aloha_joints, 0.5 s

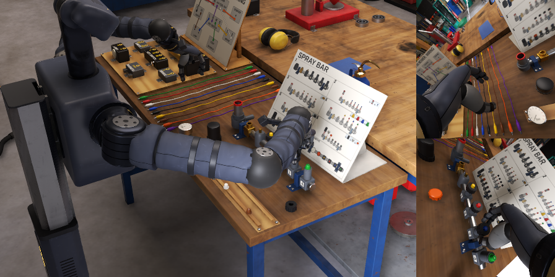R joints 80 42 -91 85 88 -46 -8, 618 -148 953, -1 -1 -100, 65 76 -1, 34, tips 14 22 124, 23 71 125, 6 71 125, -10 40 64, -22 40 56. L joints 93 76 -91 124 60 -73 63, 496 327 1062, 0 0 -100, -98 -18 0, 60, tips 15 -9 124, 24 -84 125, 6 -85 126, -10 -40 66, -21 -39 60. Torso joints 741. Base. Camera -232 -1348 1985, 35 76 -55, 89 -45 -5
[1.630, 1.328, -1.583, 2.168, 1.039, -1.275, 1.104, 0.63, 0.015, -0.009, 0.124, 0.024, -0.084, 0.125, 0.006, -0.085, 0.126, -0.010, -0.040, 0.066, -0.021, -0.039, 0.060, 1.392, 0.731, -1.580, 1.477, 1.534, -0.800, -0.145, 0.35, 0.014, 0.022, 0.124, 0.023, 0.071, 0.125, 0.006, 0.071, 0.125, -0.010, 0.040, 0.064, -0.022, 0.040, 0.056, 0.741, 0.000, 0.000, 0.000]

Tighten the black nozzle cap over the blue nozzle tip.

[1.632, 1.328, -1.582, 2.169, 1.040, -1.277, 1.103, 0.63, 0.015, -0.009, 0.124, 0.024, -0.084, 0.125, 0.006, -0.085, 0.125, -0.010, -0.040, 0.066, -0.022, -0.039, 0.059, 1.318, 0.662, -1.430, 1.281, 1.820, -1.000, -0.775, 0.14, 0.015, 0.025, 0.124, 0.023, 0.066, 0.125, 0.006, 0.064, 0.125, -0.010, 0.040, 0.066, -0.021, 0.039, 0.060, 0.740, 0.000, 0.000, 0.000]
